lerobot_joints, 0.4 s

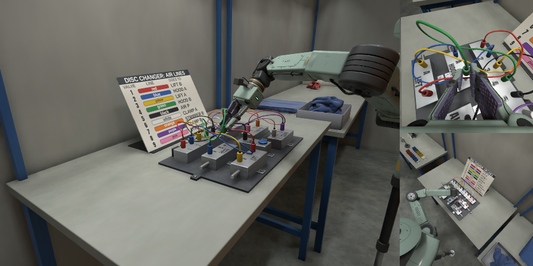R joints -57 113 82 119 110 97 -105, 760 70 122, 53 48 -70, 68 -73 2, 15. Torso joints 604. Base. Camera 675 902 362, 20 -93 -31, -98 -21 -2
{"j1.pos": -56.9, "j2.pos": 113.4, "j3.pos": 82.3, "j4.pos": 118.6, "j5.pos": 109.8, "j6.pos": 96.8, "j7.pos": -105.1, "grip.pos": 12, "t1.pos": 604.4, "forward.pos": 0.0, "left.pos": 0.0, "turn_left.pos": 0.0}

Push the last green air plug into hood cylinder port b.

{"j1.pos": -57.1, "j2.pos": 112.2, "j3.pos": 84.3, "j4.pos": 118.6, "j5.pos": 111.8, "j6.pos": 95.6, "j7.pos": -105.3, "grip.pos": 0, "t1.pos": 604.3, "forward.pos": 0.0, "left.pos": 0.0, "turn_left.pos": 0.0}
